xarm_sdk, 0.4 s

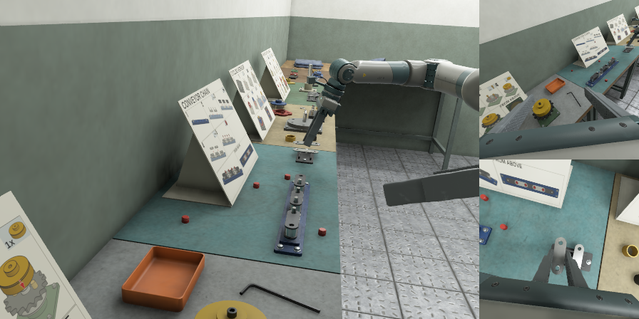R 541 -526 73, 34 3 -94, 11 -99 0, 29. L 383 432 305, 77 -46 -44, -56 -82 -13, 128. Base. Camera 512 938 488, 17 -93 -32, -98 -19 6
right.set_servo_cartesian([540.9, -526.2, 72.9, 179.8, -19.9, 6.4])
right.set_gripper_position(195)
left.set_servo_cartesian([383.5, 432.0, 305.3, -164.2, -62.6, -48.4])
left.set_gripper_position(850)
base.move(0.0, 0.0, 0.0)

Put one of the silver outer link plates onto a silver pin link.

right.set_servo_cartesian([541.9, -442.3, 103.7, 180.2, -19.9, 26.3])
right.set_gripper_position(129)
left.set_servo_cartesian([384.0, 432.4, 304.9, -164.2, -62.7, -48.4])
base.move(0.2, -0.2, 0.0)
